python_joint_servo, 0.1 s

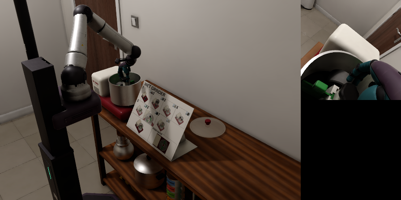R joints -46 50 -45 104 -94 -67 48, 478 205 232, 1 0 -100, 6 100 0, 50, tips 15 14 124, 24 80 125, 6 80 125, -10 40 66, -21 39 60. Torso joints 837. Base. Camera -463 -1246 1054, 54 68 -50, 77 -63 -3
arm.servo_j([-0.798, 0.872, -0.789, 1.810, -1.645, -1.170, 0.841])
arm.gripper.move(0.050)
arm.move_thumb(0.015, 0.014, 0.124)
arm.move_index(0.024, 0.080, 0.125)
arm.move_middle(0.006, 0.080, 0.125)
arm.move_ring(-0.010, 0.040, 0.066)
arm.move_little(-0.021, 0.039, 0.060)
torso.move(0.837)
base.move(0.000, 0.000, 0.000)

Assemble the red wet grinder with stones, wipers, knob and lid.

arm.servo_j([-0.797, 0.873, -0.788, 1.808, -1.645, -1.172, 0.843])
arm.gripper.move(0.048)
arm.move_thumb(0.015, 0.017, 0.124)
arm.move_index(0.024, 0.077, 0.125)
arm.move_middle(0.006, 0.077, 0.125)
arm.move_little(-0.021, 0.039, 0.059)
